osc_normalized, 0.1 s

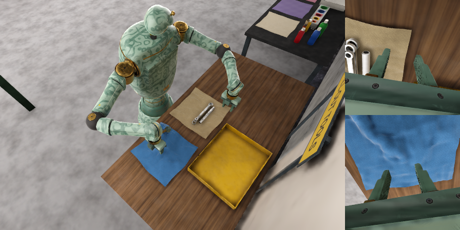R 448 -399 105, 0 0 -100, 100 0 0, 48. L 587 122 53, -1 -1 -100, 100 -2 -1, 48. Base. Camera 831 -649 1106, -39 39 -83, 76 65 -5

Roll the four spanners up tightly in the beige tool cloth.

[0.000, 0.000, 0.000, 0.000, 0.000, 0.000, 0.13, 0.003, 0.004, -0.002, 0.000, 0.000, 0.000, 0.13, 0.000, 0.000, 0.000]
